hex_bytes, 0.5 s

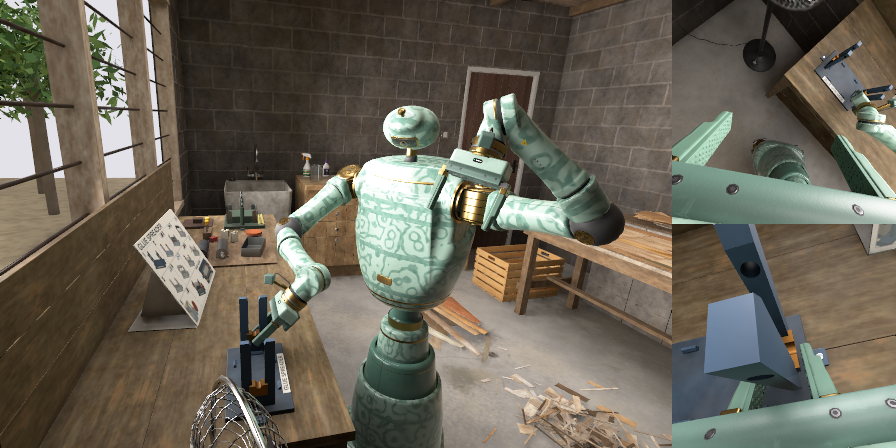R -185 557 867, -68 71 -18, -25 1 97, 36. L 251 174 728, -37 91 -20, -74 -16 66, 110. Base. Camera 616, 1 27 96, 100 -4 0

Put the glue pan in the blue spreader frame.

80E8A640B7FB7C286C4EC800800800800800800000800800800
